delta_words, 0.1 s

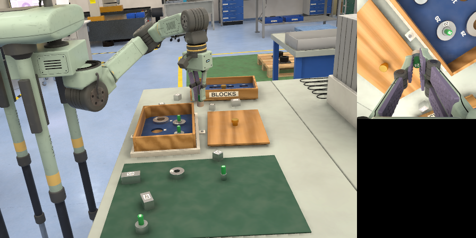R 42 379 1128, 1 100 1, -75 0 66, 10. Base. Camera 1357, -3 38 93, 100 8 0

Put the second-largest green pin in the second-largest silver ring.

R left 47 up 4 near 33 tipaway 0 close 3 B500500500
